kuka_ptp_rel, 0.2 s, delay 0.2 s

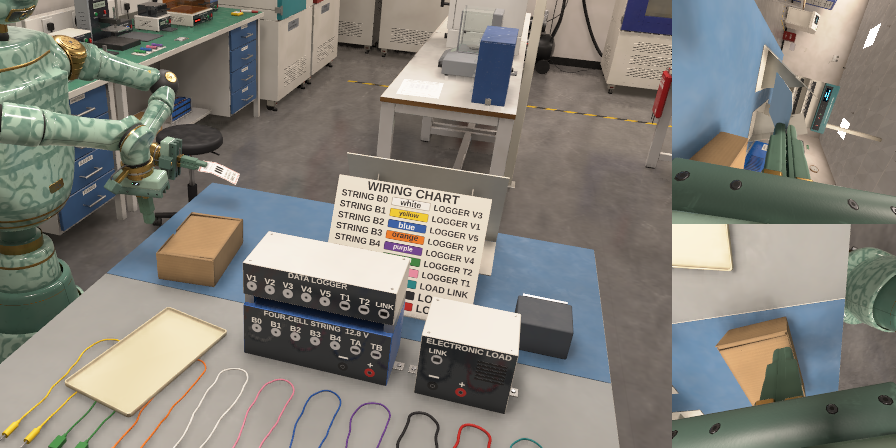R joints 111 37 -116 96 125 -76 -17, 510 -168 181, 4 15 -99, -100 -2 -4, 0. L joints 67 52 -112 128 -5 -106 55, 477 212 156, 99 2 -11, 11 1 99, 0. Torso joints 354. Base. Camera 1203 -1392 893, -18 87 -46, 97 23 5

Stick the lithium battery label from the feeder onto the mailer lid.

R: PTP_REL {A1 -1.57, A2 -2.30, A3 0.79, A4 -4.77, A5 0.38, A6 -0.14, A7 -2.72}
L: PTP_REL {A1 -1.35, A2 -7.52, A3 2.52, A4 -4.03, A5 2.77, A6 -2.15, A7 -1.62}
L: GRIP(0.0)
